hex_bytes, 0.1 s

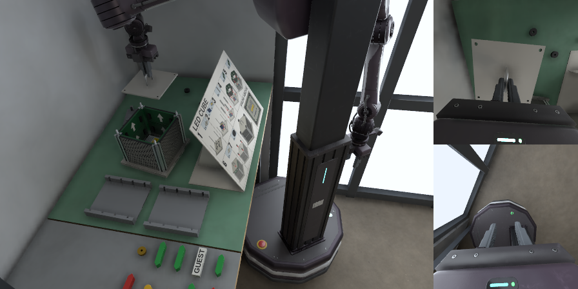R 492 1132 948, 0 100 0, 38 0 -93, 40. L -332 733 1115, -1 100 1, 93 1 -36, 8. Base. Camera 1724, -6 72 69, 100 8 0

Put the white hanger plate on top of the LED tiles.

800800800800800800A2871688E742800800800FFF800800800
